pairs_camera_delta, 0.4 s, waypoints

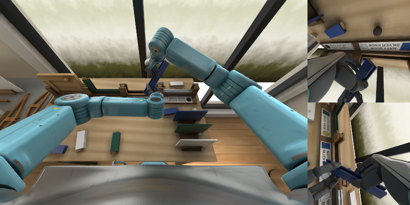R 12 -150 562, 31 50 81, -60 -56 58, 14, tips 16 33 124, 23 61 126, 7 61 125. L -15 -88 583, -38 -73 56, -62 -25 -75, 37, tips 16 -21 124, 24 -73 125, 6 -73 125. Base. Head 0 56. Camera 571, 0 -56 -83

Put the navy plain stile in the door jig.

R: position x=-4 y=+0 z=+2 rotation rx=-0.2 ry=-0.1 rz=+2.5 grip=-14 thumb thumb_x=+2 thumb_y=+21 thumb_z=-8 index index_x=-2 index_y=-11 index_z=-4 middle middle_x=-1 middle_y=-10 middle_z=-4 | L: position x=+13 y=+41 z=-34 rotation rx=-0.8 ry=+1.0 rz=-2.6 grip=+12 thumb thumb_x=-1 thumb_y=+7 thumb_z=+0 index index_x=+0 index_y=-5 index_z=+0 middle middle_x=+1 middle_y=-6 middle_z=+0 | base forward=+0 left=+0 turn_left=+0.0
